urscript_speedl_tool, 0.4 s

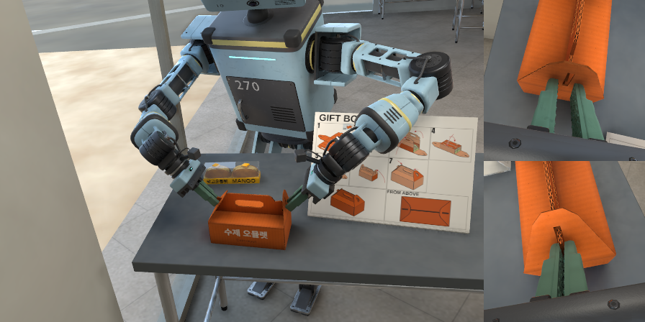R -130 627 954, 66 74 -16, -24 0 -97, 3. L 76 621 903, -65 75 17, 24 0 97, 16. Base. Camera 732, -4 47 88, 100 9 0

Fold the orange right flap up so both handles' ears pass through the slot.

speedl(in_tool([0.000, -0.001, 0.000, 0.00, 0.00, 0.00]), a=5) # right
rq_move(254) # right
speedl(in_tool([0.025, 0.000, 0.047, 0.00, 0.00, 0.00]), a=5) # left
rq_move(219) # left
set_base([0.000, 0.000, 0.000])
